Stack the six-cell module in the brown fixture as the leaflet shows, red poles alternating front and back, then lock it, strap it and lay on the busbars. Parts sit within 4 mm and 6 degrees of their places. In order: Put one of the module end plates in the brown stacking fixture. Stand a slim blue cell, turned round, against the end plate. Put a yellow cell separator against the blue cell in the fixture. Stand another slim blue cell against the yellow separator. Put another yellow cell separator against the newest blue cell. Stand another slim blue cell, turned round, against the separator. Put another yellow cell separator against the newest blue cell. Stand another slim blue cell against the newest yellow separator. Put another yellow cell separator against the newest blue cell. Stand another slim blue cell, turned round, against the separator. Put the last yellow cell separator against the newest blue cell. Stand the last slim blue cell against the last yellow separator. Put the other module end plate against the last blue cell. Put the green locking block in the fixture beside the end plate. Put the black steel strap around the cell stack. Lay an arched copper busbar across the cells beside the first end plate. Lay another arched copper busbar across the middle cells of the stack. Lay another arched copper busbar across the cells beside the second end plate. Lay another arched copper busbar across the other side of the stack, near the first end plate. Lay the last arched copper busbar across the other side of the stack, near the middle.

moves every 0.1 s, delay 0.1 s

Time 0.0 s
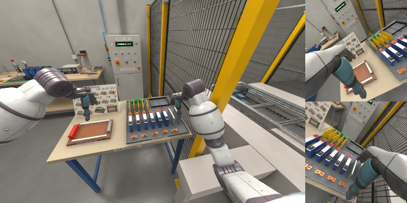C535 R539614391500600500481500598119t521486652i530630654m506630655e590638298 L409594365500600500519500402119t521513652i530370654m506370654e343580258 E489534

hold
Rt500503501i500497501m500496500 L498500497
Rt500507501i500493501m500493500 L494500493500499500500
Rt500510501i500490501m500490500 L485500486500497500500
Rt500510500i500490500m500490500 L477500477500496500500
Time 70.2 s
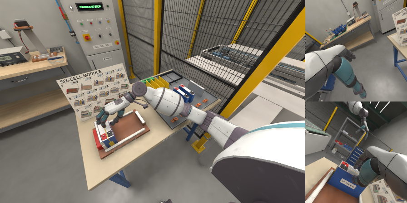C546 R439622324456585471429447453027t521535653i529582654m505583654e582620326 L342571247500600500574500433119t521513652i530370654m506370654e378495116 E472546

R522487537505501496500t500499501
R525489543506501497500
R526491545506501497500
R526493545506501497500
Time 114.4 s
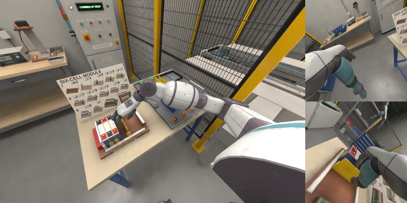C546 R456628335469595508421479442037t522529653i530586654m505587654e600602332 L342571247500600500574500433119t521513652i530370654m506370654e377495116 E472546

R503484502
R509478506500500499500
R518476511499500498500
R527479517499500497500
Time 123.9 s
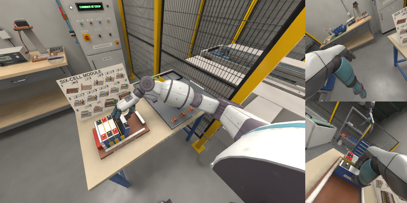C546 R454627334469593480423463449021t522536653i529577654m506578654e596605333 L342571247500600500574500433119t521513652i530370654m506370654e378495116 E472546

R498500498
R500501500e501498501
R501501500
R502499501
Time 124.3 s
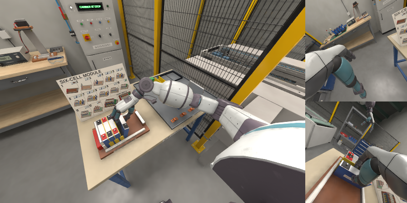C546 R454628333469593480423463449021t522536653i529577654m506578654e595605333 L342571247500600500574500433119t521513652i530370654m506370654e377495116 E472546

hold
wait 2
R500501500t501513497i500492498m500496499
Rt500499500i500499500m500499500
Ri500501500m500501500
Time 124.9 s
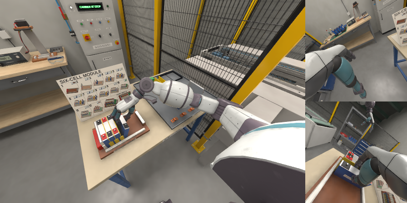C546 R454628334468593480423462449022t522536653i529578655m506578655e596605333 L342571247500600500574500433119t521513652i530370654m506370654e377495116 E472546

hold
Rt500501500i500501500m500501500
Rt500499500i500501500m500501500
Rt500498500i500503500m500503500
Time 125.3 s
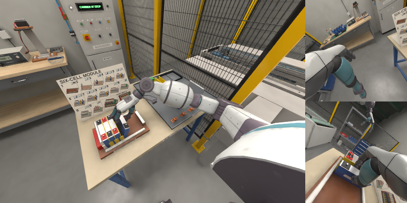C546 R454628334468593480423462449026t521533653i529579655m506579655e596605333 L342571247500600500574500433119t521513652i530370654m506370654e377495116 E472546

Ri500502500
hold
hold
Rt501500499
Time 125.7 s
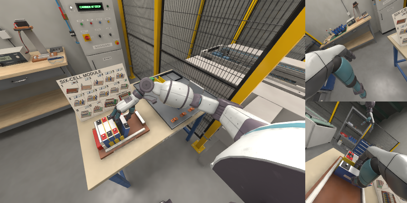C546 R454628334468593480423463449030t521531653i529582655m506582655e596605333 L342571247500600500574500433119t521513652i530370654m506370654e377495116 E472546

hold
R500499500
R501499500t500501500
R501498500500500501500t500502500
R502496501498500503500
R502493502496500506500
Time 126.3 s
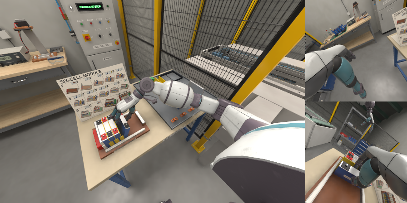C546 R454628334467592480423462449030t522531653i529582655m506582655e596605333 L342571247500600500574500433119t521513652i530370654m506370654e377495116 E472546

R502491502494500509500t500502500
R500492499494500509500
R495494496495500507500
R491495494497500504500t499500500
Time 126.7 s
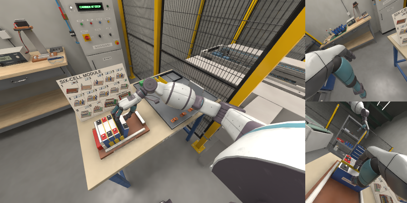C546 R454624334458587473428450452029t522532653i529582655m506582655e598608329 L342571247500600500574500433119t521513652i530370654m506370654e377495116 E472546

R490493494499500501500
R496489501501500499500i500501500m500501500
R506485512503500497500
R516485525505501497500t500500501e508480511
